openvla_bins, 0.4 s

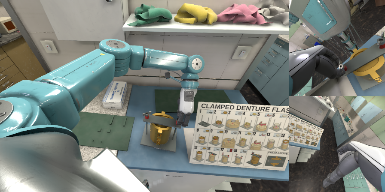R 505 211 -85, 0 72 70, 64 -54 55, 96, tips 15 -12 123, 21 106 124, 4 106 125. L 153 96 533, 1 72 69, 10 -69 72, 24, tips 19 -27 125, 23 -66 125, 6 -66 125. Base. Head 40 44. Camera 641, 0 -72 -70

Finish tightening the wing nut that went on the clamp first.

128 128 128 128 128 128 255 128 128 128 128 128 128 128 128 128 129 128 128 128 126 125 23 125 127 128 129 129 128 128 128 128 128 128 128 128 128
